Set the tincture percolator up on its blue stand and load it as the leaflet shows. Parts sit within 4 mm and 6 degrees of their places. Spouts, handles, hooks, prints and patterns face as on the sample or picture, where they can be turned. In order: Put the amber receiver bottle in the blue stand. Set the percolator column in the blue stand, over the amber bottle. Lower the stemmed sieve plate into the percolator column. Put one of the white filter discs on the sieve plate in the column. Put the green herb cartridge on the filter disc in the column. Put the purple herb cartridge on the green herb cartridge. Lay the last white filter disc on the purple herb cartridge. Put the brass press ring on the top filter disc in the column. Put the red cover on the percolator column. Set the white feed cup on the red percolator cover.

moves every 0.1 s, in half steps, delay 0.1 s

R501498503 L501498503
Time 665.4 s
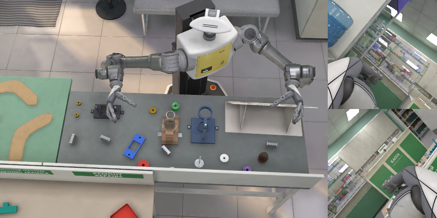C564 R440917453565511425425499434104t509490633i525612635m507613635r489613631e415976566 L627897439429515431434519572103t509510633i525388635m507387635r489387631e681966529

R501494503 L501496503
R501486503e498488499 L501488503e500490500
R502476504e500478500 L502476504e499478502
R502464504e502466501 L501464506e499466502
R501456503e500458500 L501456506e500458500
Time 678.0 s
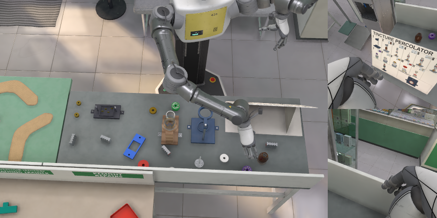C564 R598942417536593502496503400104t509490633i525612635m507613635r489613631e501875473 L618884534453587516430452553103t509510633i525388635m506387635r489387631e688847595

R492492490495502504500e511490505
Re511498502
hold
R498496503
hold
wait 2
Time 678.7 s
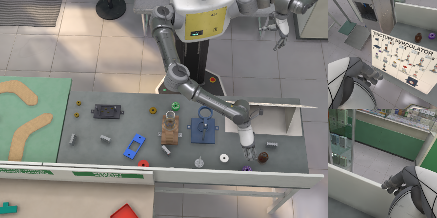C564 R597941414534594498494500400104t509490633i525612635m507613635r489613631e503872474 L618884534453587516430452553103t509510633i525388635m506387635r489387631e688847595

R496498502
R495496504
hold
R495496504
hold
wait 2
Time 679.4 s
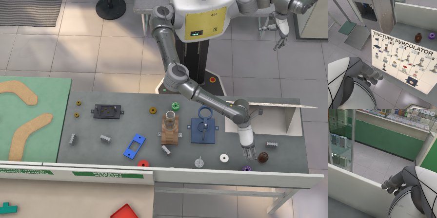C564 R597941415534594498494500400104t509490633i525612635m507613635r489613631e502871474 L618884534453587516430452553103t509510633i525388635m506387635r489387631e688847596

Ri498500500m499490500r500496501
Ri495500500m498463491r499475498
Ri493500500m499442467r499439478
Ri494500499m501450450r500438450
Rm501475461r502463445
Rm501494483
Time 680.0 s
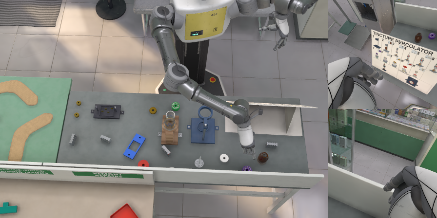C564 R597941415534594499494500400074t509490633i518609635m506550594r488546595e502871474 L618884534453587516430452553103t509510633i525388635m506387635r489387631e688847596

Rm501498493
Rm500499495r500500496
R498504503498500499500t501504501i500501500
R504520505497502493500t501508501i499497500m500500498
R511542509498502487500t502510501i500494500
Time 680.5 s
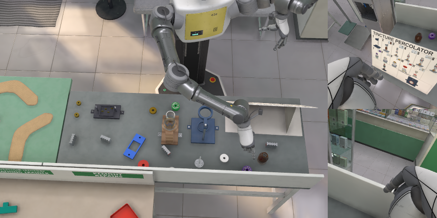C564 R597942415535594498494500400069t509492634i517608636m506547581r489543571e502871474 L618884534453587516430452553103t509510633i525388635m506387635r489387631e688847596

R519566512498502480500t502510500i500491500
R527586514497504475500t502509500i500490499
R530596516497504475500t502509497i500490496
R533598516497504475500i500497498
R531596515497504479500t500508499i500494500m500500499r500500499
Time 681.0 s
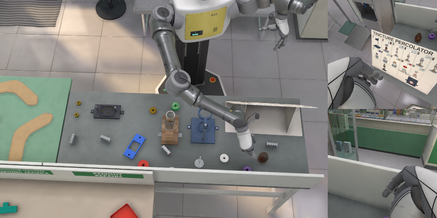C564 R604962417551586496492500400044t512509633i516592634m507547580r489543571e504884474 L618884534453587516430452553103t509510633i525388635m506387635r489387631e688847595

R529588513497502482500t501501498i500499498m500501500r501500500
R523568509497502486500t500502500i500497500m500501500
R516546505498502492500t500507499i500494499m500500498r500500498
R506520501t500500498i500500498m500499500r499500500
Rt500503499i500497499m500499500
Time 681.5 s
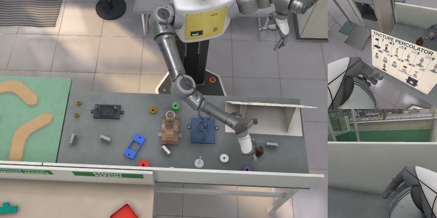C564 R611980419561579494490500401035t513516631i516586633m507547579r489543570e511901477 L618884534453587516430452553103t509510633i525388635m506387635r489387631e688847595

Rt500507499i501493499m500500497r500501498
R498498503t500497500i500503500m500500501r501500501
R495496504498498499500t499495499i499505499
R488488511500494500500
R477480519500488500500i500502499
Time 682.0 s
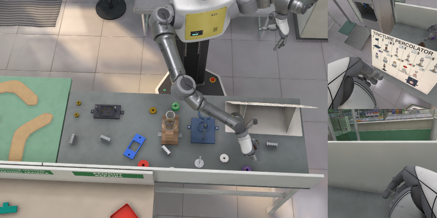C564 R611980420561579494491499400038t513513630i516589631m507547580r490543571e511901478 L618884534453587516430452553103t509510633i525388635m506387635r489387631e688847595

R468476529500480500500
R461480540501474498500
R463488545501474498500
R470500545501474498500
R479510541500476500500
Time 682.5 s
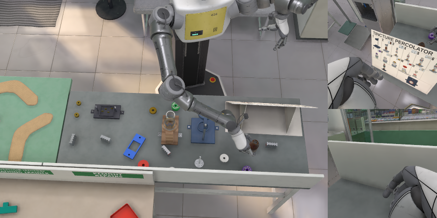C564 R604976428562578505509499400040t513512629i516590630m507547580r490543572e498896474 L618884534453587516430452553103t509510633i525388635m506387635r489387631e688847595

R484516533502480501500
R492520524502484501500
R497514512501488498500
R497508508
hold
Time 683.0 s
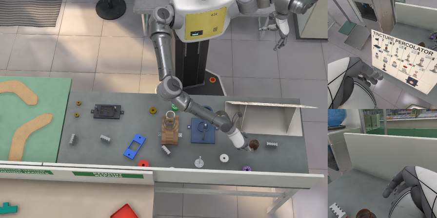C564 R602980434560578514524499403040t513512629i516590630m507547580r490543572e494895473 L618884534453587516430452553103t509510633i525388635m506387635r489387631e688847596

hold
hold
R507512507
R518530509
R526544511499498502500
R527546510
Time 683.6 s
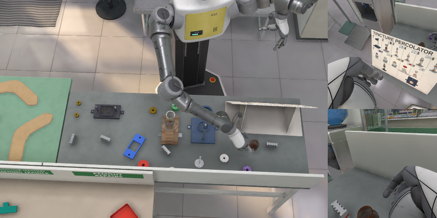C564 R603983435560578515524500403040t513512629i516590630m507547580r490543572e497898474 L618884534453587516430452553103t509510633i525388635m506387635r489387631e688847596

R524540510500500500500
R520534510
R516526508
R512522507t501501498i500498498
R506512506t501504495i500495495
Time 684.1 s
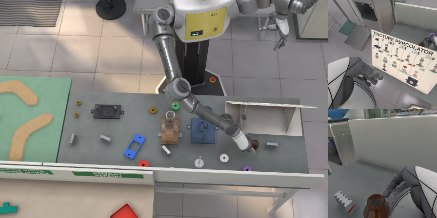C564 R610994437560579515525500403040t513512629i516590630m507547580r490543572e505906477 L618884534453587516430452553103t509510633i525388635m506387635r489387631e688847595

Rt501504495i500495495
Rt501504496i500495496
Rt501503497i500495497
R498498503500498500500
Rt499501503i500498500
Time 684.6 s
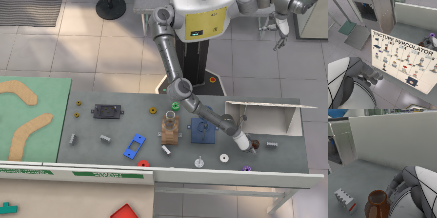C564 R611996437560579515525500403031t514517623i516582624m507547580r490543572e507908478 L618884534453587516430452553103t509510633i525388635m506387635r489387631e688847595

Rt500507503i501494499m500500497r500500497
Rt501513501i502489498
Rt501515499i502487497m500500496r500500497
Rt501515496i502485495m500500497r500500497
Rt501515494m500500497r500500497
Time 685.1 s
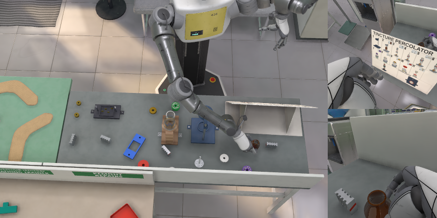C564 R611995437560579516526500403029t514519626i517581624m507547577r490543569e508907478 L618884534453587516430452553103t509510633i525388635m506387635r489387631e688847595

Rt501515495m500500497r500500497
R498496503t501515496i502486496m500500497r500500497
R496484502t501515497m500500497r500501497
R496472500500502500500t501515497m500500497r500501497
R498456487500506500500t501515497m500500497
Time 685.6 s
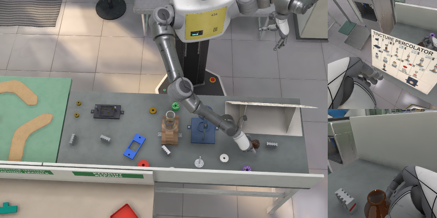C564 R611995437560579516526500403028t514519624i517580623m507547572r490544564e507906478 L618884534453587516430452553103t509510633i525388635m506387635r489387631e688847595

R501442472500512500500t501515497m500501497r499501498
R502426452500516500500t501515497
R502418440500520500500t500515497m500502499r499501499
R502412433500522500500t500515497r500502499
R497412432500522500500t500515497
